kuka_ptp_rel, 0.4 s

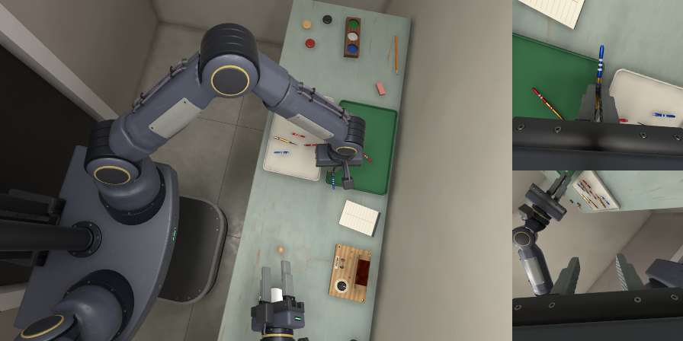R joints -23 49 -27 97 72 79 170, 449 34 209, -19 92 -34, -60 -39 -70, 50. L joints 17 45 3 81 -22 47 100, 558 328 77, 9 -7 -99, -98 -21 -7, 6. Torso joints 539. Camera 395 73 982, -5 22 -98, 98 21 0

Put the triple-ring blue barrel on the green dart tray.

R: PTP_REL {A1 -0.01, A2 -0.06, A3 -0.01, A4 0.09, A5 -0.01, A6 -0.02, A7 -0.05}
L: PTP_REL {A1 1.15, A2 11.80, A3 -1.96, A4 -18.32, A5 -0.71, A6 9.47, A7 -4.71}
L: GRIP(0.0)
